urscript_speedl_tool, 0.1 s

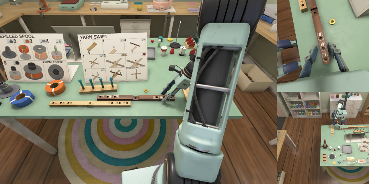R 155 565 489, -46 89 0, 1 0 100, 47. Base. Camera 597, 0 74 68, 100 0 0

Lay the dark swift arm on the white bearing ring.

speedl(in_tool([0.183, -0.003, 0.079, 0.00, 0.00, 0.00]), a=5)
rq_move(168)
set_base([0.000, 0.000, 0.00])
